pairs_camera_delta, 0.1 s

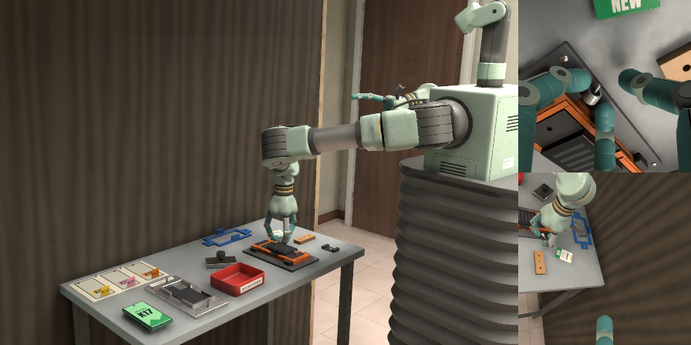R 340 -171 1735, -93 36 -13, -27 -37 89, 142, tips 0 -82 147, 71 41 147, -71 41 147. L 73 211 1703, -2 97 24, 74 -15 66, 28, tips 0 22 146, 19 -11 146, -19 -11 146. Camera 648, 1 -97 -25

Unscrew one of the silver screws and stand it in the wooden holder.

R: position x=+0 y=+0 z=+0 rotation rx=+0.1 ry=+0.0 rz=+0.0 | L: position x=+4 y=+1 z=-3 thumb thumb_x=+0 thumb_y=+0 thumb_z=+0 index index_x=+0 index_y=-1 index_z=+0 middle middle_x=+0 middle_y=+0 middle_z=+0
